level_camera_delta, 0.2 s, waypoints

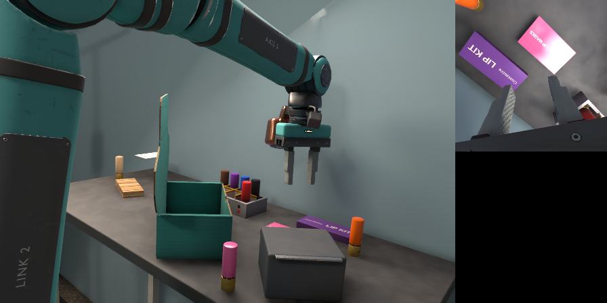R 171 207 783, 1 100 -8, -97 -1 -26, 42. Base. Camera 329, 1 19 98, 100 -6 0

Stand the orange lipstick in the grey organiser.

R546502447504512500500 B500500500
